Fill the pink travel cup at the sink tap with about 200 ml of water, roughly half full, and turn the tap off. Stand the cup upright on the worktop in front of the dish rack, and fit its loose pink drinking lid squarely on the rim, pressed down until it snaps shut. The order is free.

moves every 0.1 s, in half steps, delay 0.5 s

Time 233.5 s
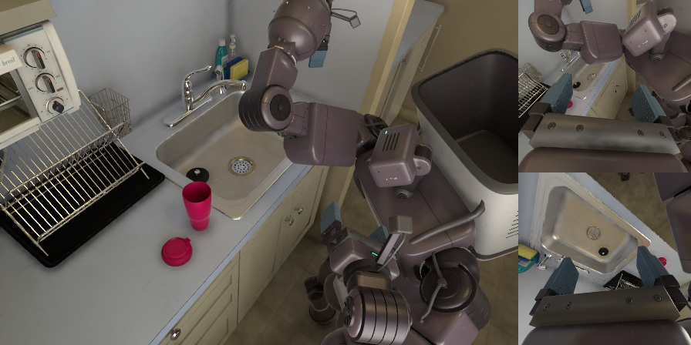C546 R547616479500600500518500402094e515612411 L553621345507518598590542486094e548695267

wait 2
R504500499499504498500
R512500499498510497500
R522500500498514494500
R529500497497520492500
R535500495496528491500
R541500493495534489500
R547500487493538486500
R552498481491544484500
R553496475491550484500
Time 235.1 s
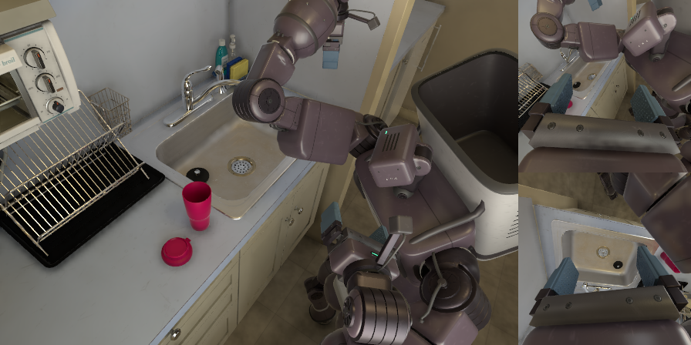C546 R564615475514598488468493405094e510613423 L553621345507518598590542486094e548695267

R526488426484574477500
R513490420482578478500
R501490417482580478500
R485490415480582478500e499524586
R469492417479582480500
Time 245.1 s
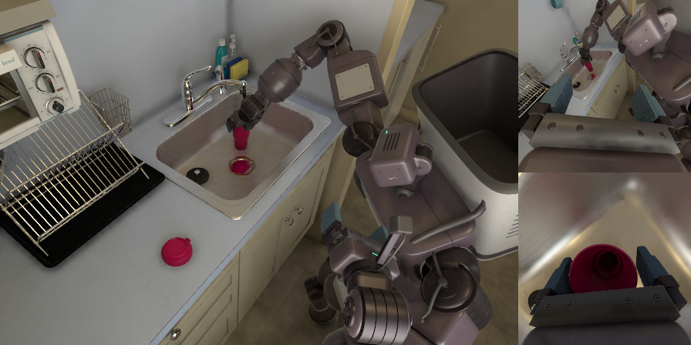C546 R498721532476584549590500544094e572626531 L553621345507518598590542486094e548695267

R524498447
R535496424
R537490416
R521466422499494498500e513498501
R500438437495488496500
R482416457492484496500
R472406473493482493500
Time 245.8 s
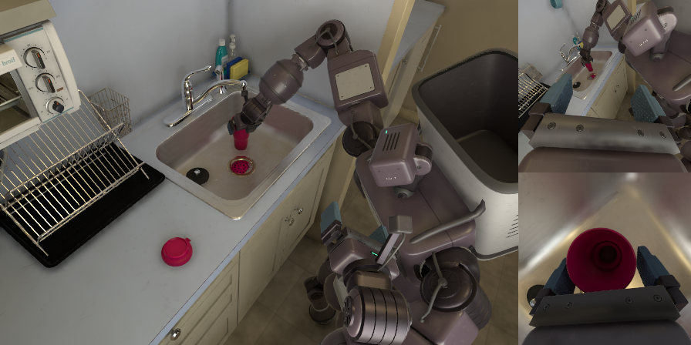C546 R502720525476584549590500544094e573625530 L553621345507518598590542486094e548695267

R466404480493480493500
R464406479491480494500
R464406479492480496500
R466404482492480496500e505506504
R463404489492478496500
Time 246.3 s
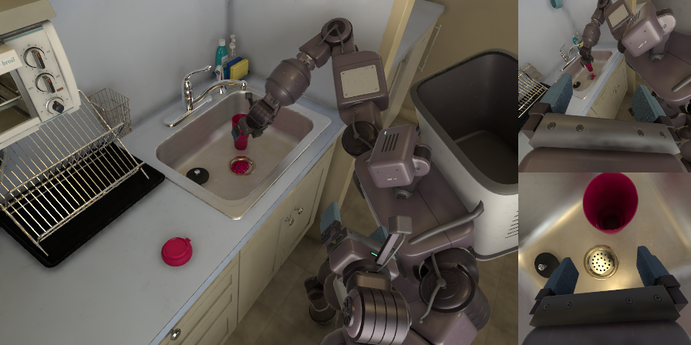C546 R504706508474586544585499553094e579622530 L553621345507518598590542486094e548694267

R460406499491476497496
R458412517487474499500
R459420536485474503500
R461434559483472507500
R462448575482472510496e511510505
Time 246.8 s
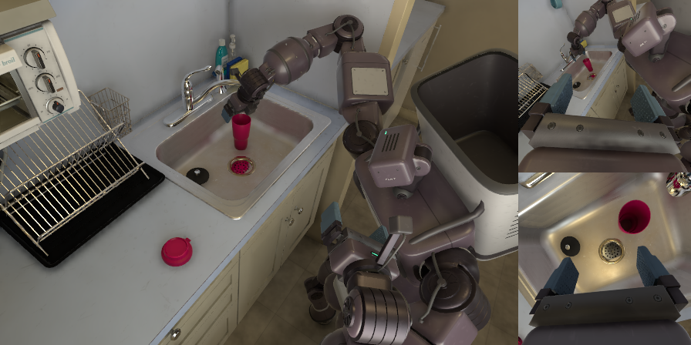C546 R494680503471590532573499568094e581621530 L553621345507518598590542486094e548695267

R464462586484474511500
R467472589484476511496
R470476587484476511500
R473478577485478510496
R479484558488484508500
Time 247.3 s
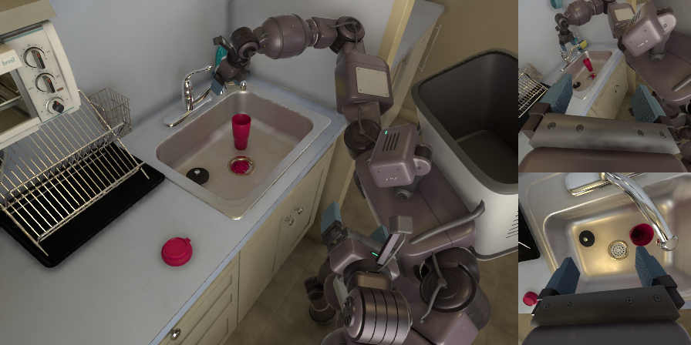C546 R483658512464593511554511583086e583623531 L553621345507518598590542486094e548695267

R486490539493490505496
R494494519498494504500
R499498506499498503496
hold
R500500500502502499496
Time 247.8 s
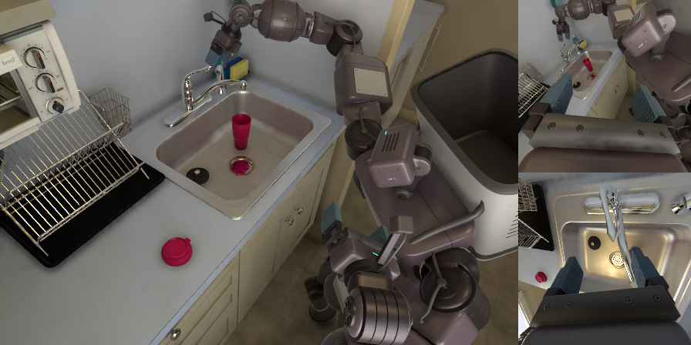C546 R475651534456589488534529590078e580626532 L553621345507518598590542486094e548695267

hold
R500500500500500500496
R500500500
R500500500500500500496
R499500498500500500485
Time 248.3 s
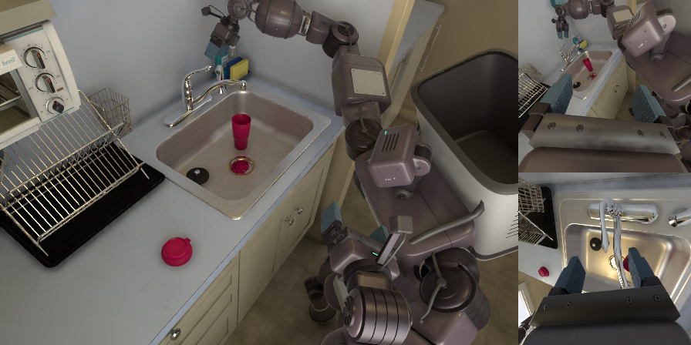C546 R473650538454587485530532590066e579626532 L553621345507518598590542486094e548695267

R493514497
R485534496
R477550494
R473556492500500500460
R476550490500500500460
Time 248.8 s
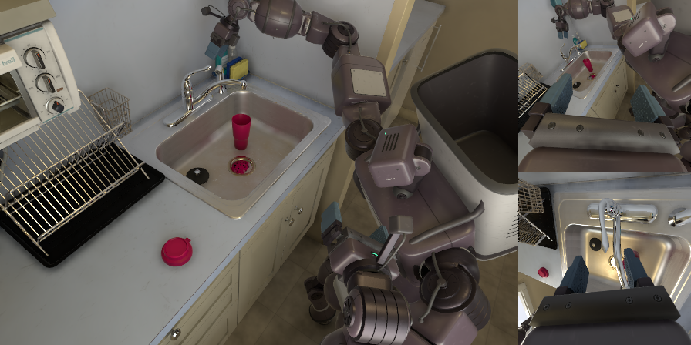C546 R473650538454588485530531590051e578626532 L553621345507518598590542486094e548695267

R480538492500500500467
R489522498
R491518497
hold
hold
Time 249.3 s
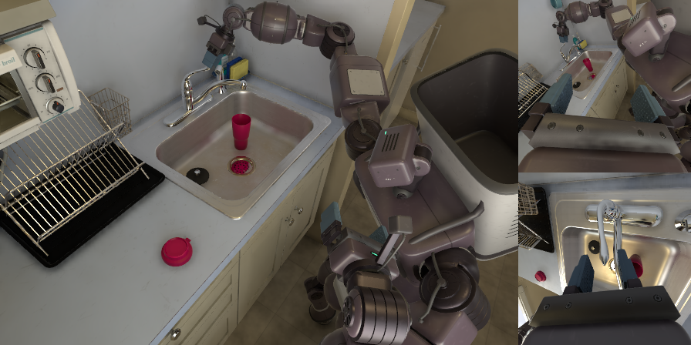C546 R468661536454588485530531590026e575628532 L553621345507518598590542486094e548695267

R491516497498496497500
R482508498497496485500
R473498499493498473500
R466492500492498467500
R467494501491498470500
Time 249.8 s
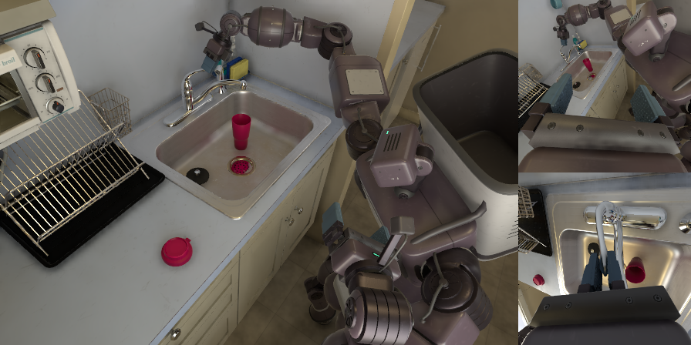C546 R467663536454588486531531590012e574628532 L554621345507518598590542486094e548695267

R474502498495498482500
hold
R489514498498498501500
hold
hold
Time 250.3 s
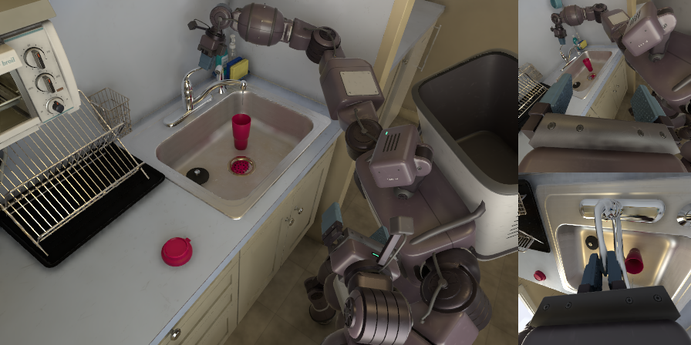C546 R464659536473595483537527589012e557634529 L554621345507518598590542486094e548695267

R488514496
hold
hold
hold
hold
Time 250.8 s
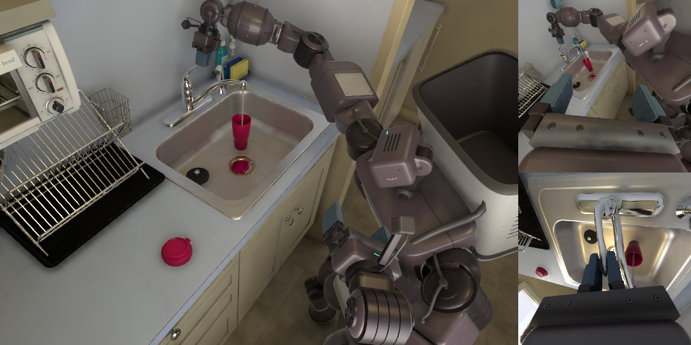C546 R463658537478596481539526589012e555635528 L554621345507518598589542486094e548695267

hold
hold
hold
hold
hold
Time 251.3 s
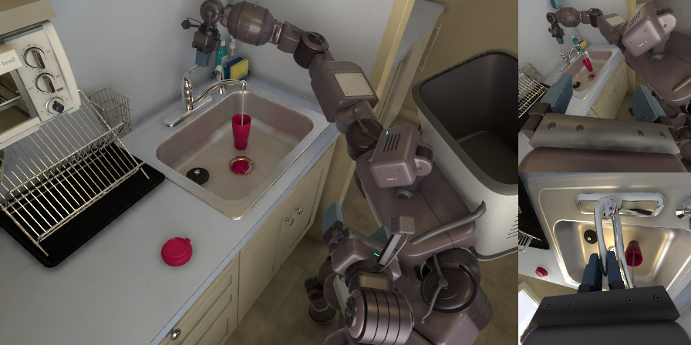C546 R463658537478596481539526589012e555635528 L554621345507518598589542486094e548695267

hold
hold
hold
hold
hold
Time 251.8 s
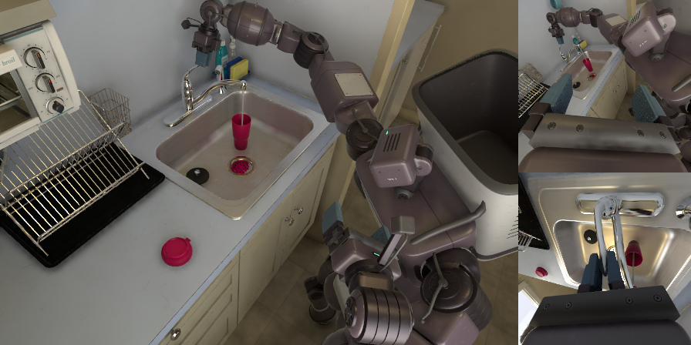C546 R463658537478596481539526589012e555635528 L554621345507518598589542486094e548695267

hold
hold
hold
hold
hold
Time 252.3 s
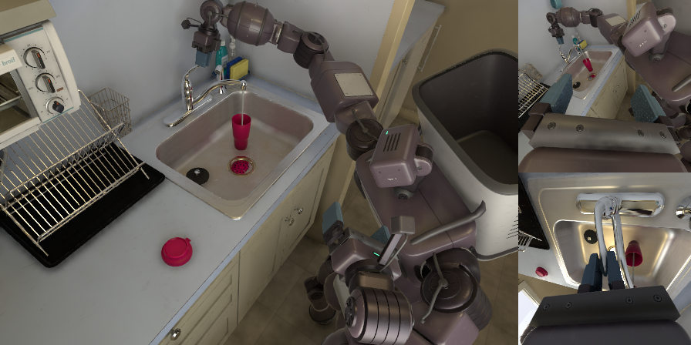C546 R463658537478596481539526589012e555635528 L554621345507518598589542486094e548695267

hold
hold
hold
hold
hold
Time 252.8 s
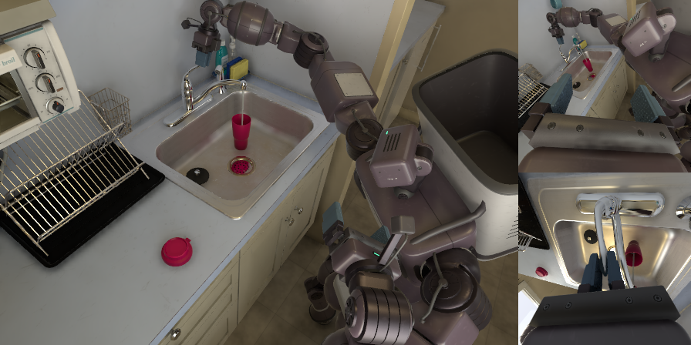C546 R463658537478596481539526589012e555635528 L554621345507518598589542486094e548695267

hold
hold
hold
hold
hold
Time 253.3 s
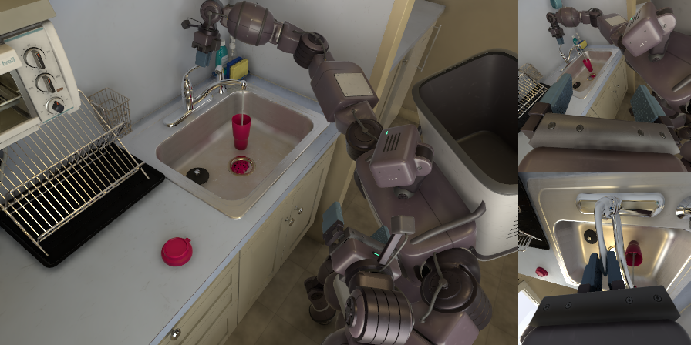C546 R463658537478596481539526589012e555635528 L554621345507518598589542486094e548695267

hold
hold
hold
hold
hold
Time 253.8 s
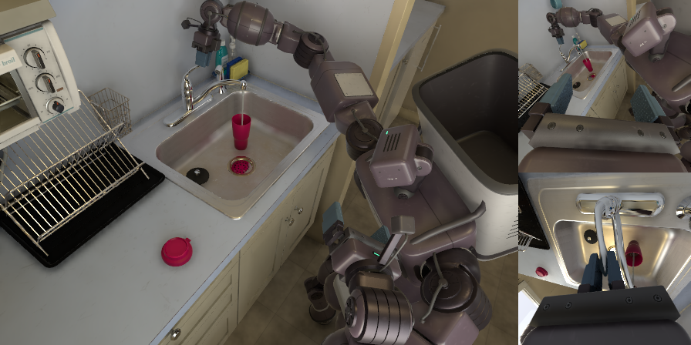C546 R463658537478596481539526589012e555635528 L554621345507518598589542486094e548694267

hold
hold
hold
hold
R499524496503498518500
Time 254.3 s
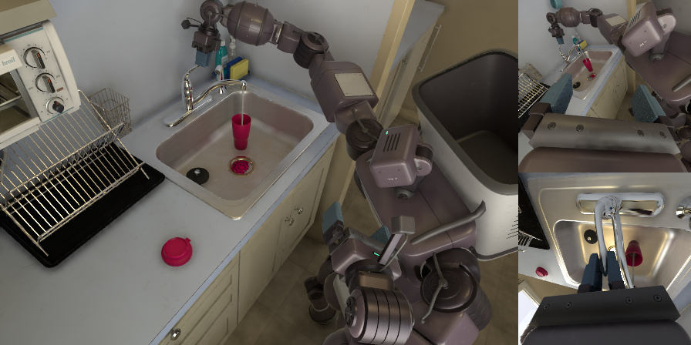C546 R463658537478596481539526589012e555635528 L554621345507518598589542486094e548694267

R510532493507498534500
R515540494507498539500
R512538492505498535500e580476510 L494502502
R504532492503498522500
R497522495500498510500
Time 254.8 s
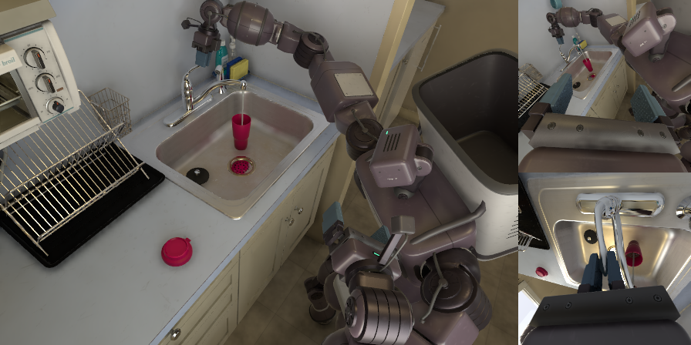C546 R463658536477596482538526589012e558634529 L554621345507518598589542486094e548694267

hold
hold
hold
R498522494499494498530
hold
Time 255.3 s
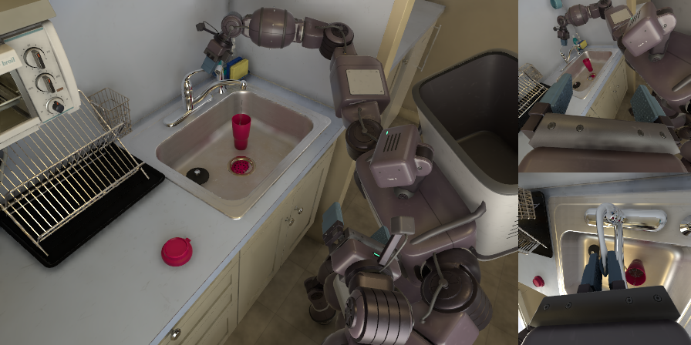C546 R467663536450586487531531590013e576628532 L554621345507518598590542486094e548695267

R498522494
hold
hold
hold
hold
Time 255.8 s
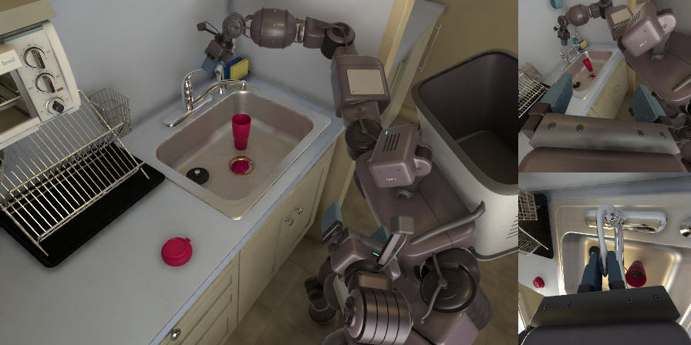C546 R467663536449585487530532590013e576628532 L554621345507518598590542486094e548695267

hold
R504492502 L488508504498496497483
R517462507499500496500 L475516510494488492500
R533438502500504493540 L460524516491480487500
R544430489503508491540 L446532520487476482500
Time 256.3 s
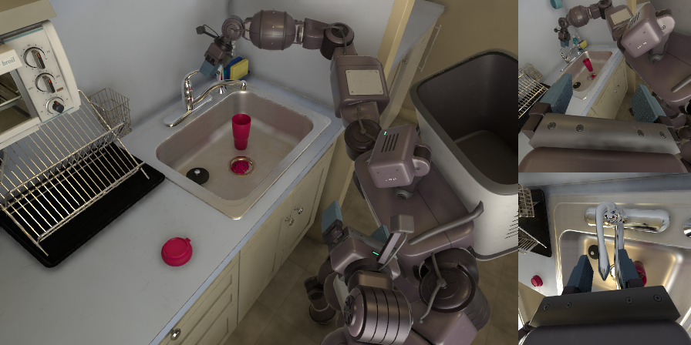C546 R467665535450585486528532590043e576628532 L554621345507518598589543486094e547694267

R545450464509512489540 L440536522486472480500
R538490432515518487540e525484497 L440536522485470481500
R531522411517524486532e514486495 L439536521485470481500
R529532405518526487500e503488493 L437536522486470480500
R531542411518528487500e494490495 L437536522486470480500
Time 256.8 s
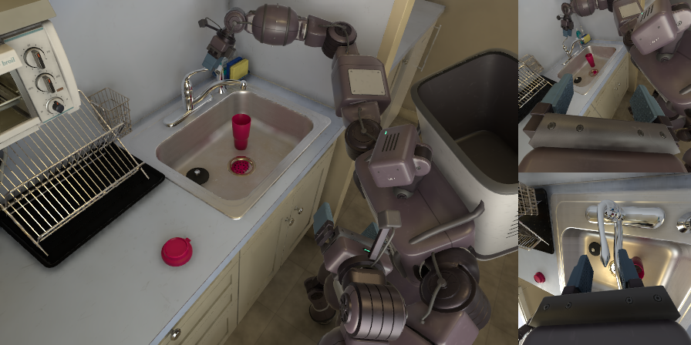C546 R472656535453587487531531590043e580625532 L547624348498523597593536494078e550692263

R533552418518528490500e488492496 L439534521485470481500
R539566434517528493500e486494497 L443534523485470481500e486468505
R541584454517528496500e488496496 L443536523486470480500e480472509
R537596477512528499500e493496497 L439536521486470480500e475472513
R538600498508526502500e498496497 L440536519485470481500
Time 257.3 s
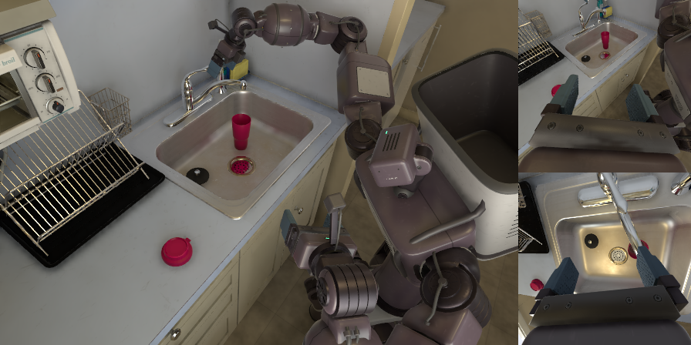C546 R482656515462592509551513585094e584621530 L531634354478537590597519516077e552685259

R538598513508524504500 L444532522485472481500
R538600520508522504500 L444534522485472481500
R535602522508520504500 L442536521485470481500
R535602522506520505500 L442536521486470480500
R535596522506520505500 L444534522486470480500
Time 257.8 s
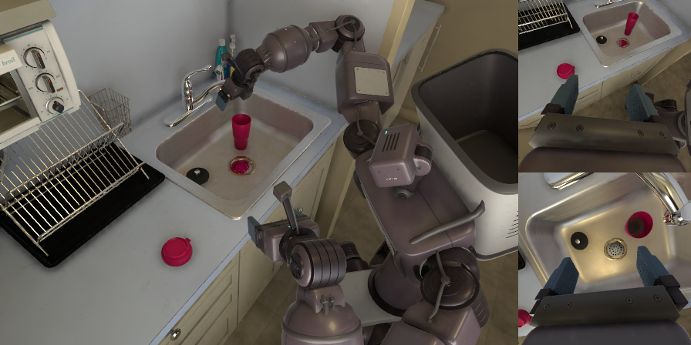C546 R493677502470590531572500570094e581620529 L515644359463554576591506540077e546676262

R534592520506518505500 L446534520485472481500
R527578518506516505500 L446534520486472483500
R521558512505512504500 L446534520486472483500
R512532506503508501500 L446534520485472481500
R506514501 L448534519486470480500
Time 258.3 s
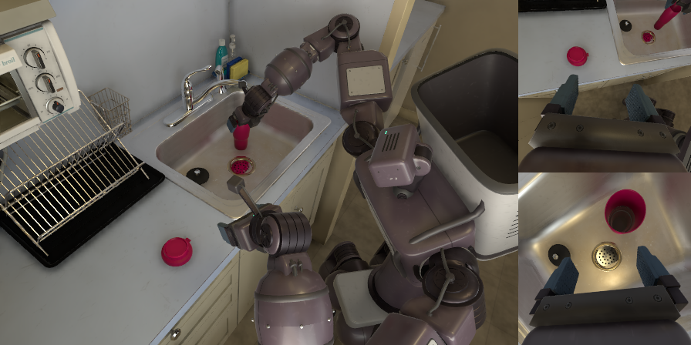C546 R503704508474587543584499554094e577621529 L499653365456570556577497563077e537670270

L446536520486470480500
R500500500 L446538520485472481500
L448544519486474483500
L450556520488478486500
L454566517492484488500
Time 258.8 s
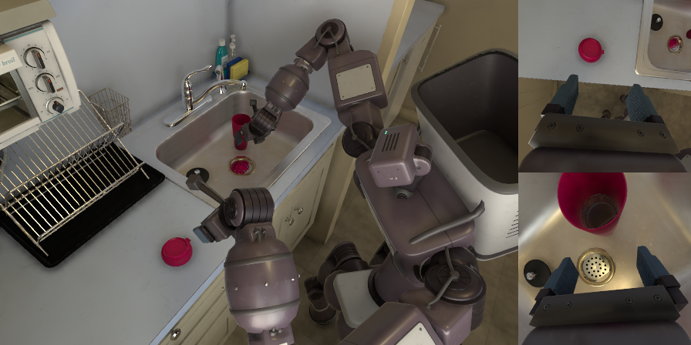C546 R508719512476584549590500544094e572625530 L484662370458584534557496582077e528665283

L461570515495490493500
L471564511498494497500
L481550508
L488532504
hold
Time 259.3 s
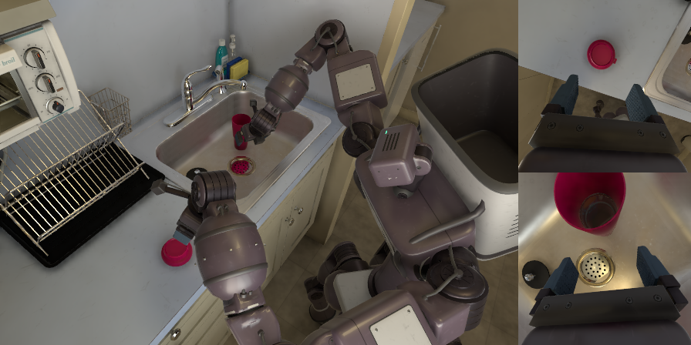C546 R508719512476584549590500544094e572625530 L470674375466593514535499594077e522665297

L500502500
hold
hold
R490502521 L487526502
R478502542 L475552505
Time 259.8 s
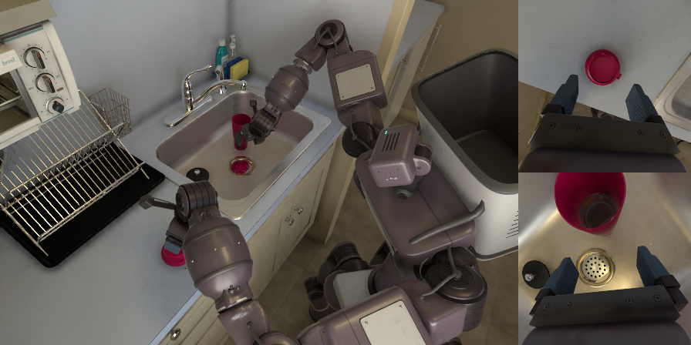C546 R508719512476584549590500544094e572625530 L464688377468594511531500595077e521670300

R473502553 L471560508
R473500555500498500500 L476552504500500500496
R474498554 L483542504
R477500550501500502496 L489536505
R480502541e501510504 L492524503
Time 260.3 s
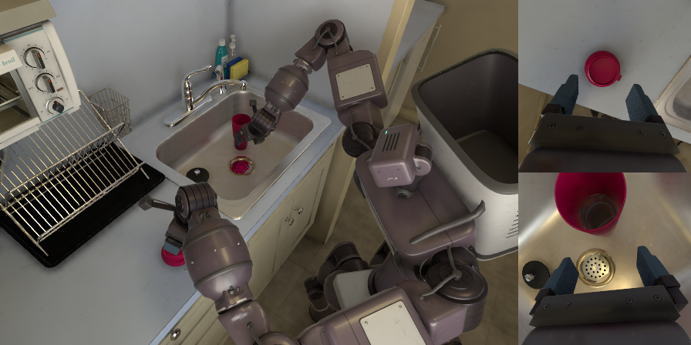C546 R507720515476584549590500544094e572625530 L462691377468594511531500595077e521673301

R484502530500500500500 L497508499500500500496
R491498516500500500496 L500500500
R497500507500500500496 L500500500500500500496
R500500500500500500496
R500500500500500500496 L500500500500500500496
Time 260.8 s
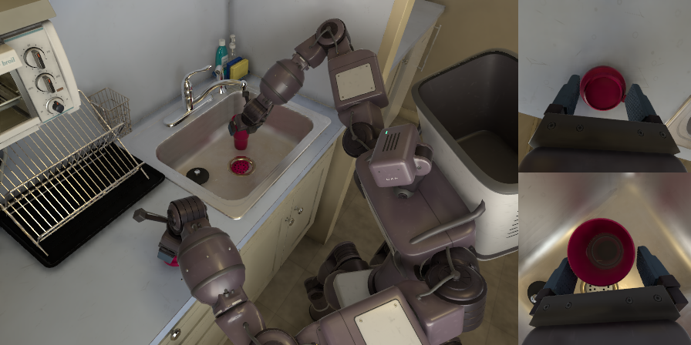C546 R500720529476584549590500544094e572625530 L457703379468594511532500595073e521677304

R500500500500500500496
R500500500500500500496 L500500500500500500496
R500500500500500500496
R500500500500500500496 L500500500500500500496
R500500500500500500496
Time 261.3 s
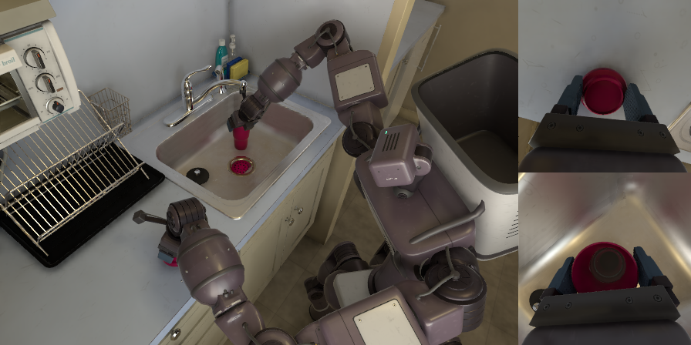C546 R498720532476584549590500544082e572626530 L457704379468594511532500595062e521677304

L500498500
R500496500 L500486500
R500492500500500500496 L500472500501500502506
R500488500 L500468500
R502488499 L500476500
